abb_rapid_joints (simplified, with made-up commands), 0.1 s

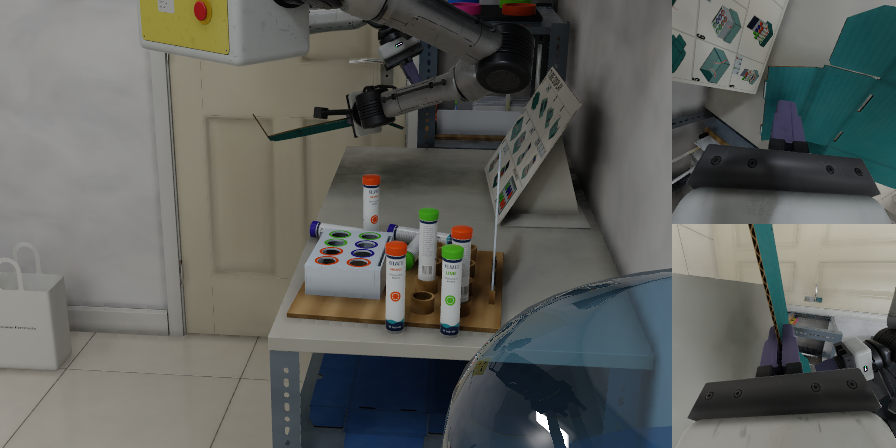R joints 63 31 -116 118 -37 -39 2, 394 30 1047, 51 80 -32, 5 34 94, 2. L joints 60 24 -68 86 75 -66 -76, 580 16 1107, 12 -53 -84, -75 51 -42, 0. Torso joints 540. Base. Camera -1097 -1389 1528, 67 66 -34, 70 -71 0
T_ROB_R: MoveAbsJ [63.2,31.4,-115.7,117.6,-37.2,-39.4,2.5], v10, fine, tool0;
T_ROB_R: g_MoveTo 2.4;
T_ROB_L: MoveAbsJ [60.1,23.9,-67.8,86.3,75.0,-66.2,-75.8], v10, fine, tool0;
T_ROB_L: g_MoveTo 0.0;
Set_torso [540.2];
Set_base [0.0,0.0,0.0];

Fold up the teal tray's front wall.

T_ROB_R: MoveAbsJ [63.2,31.4,-115.6,117.6,-37.4,-39.3,2.6], v10, fine, tool0;
T_ROB_R: g_MoveTo 0.2;
T_ROB_L: MoveAbsJ [59.3,22.6,-68.3,84.4,74.2,-65.1,-76.6], v100, fine, tool0;
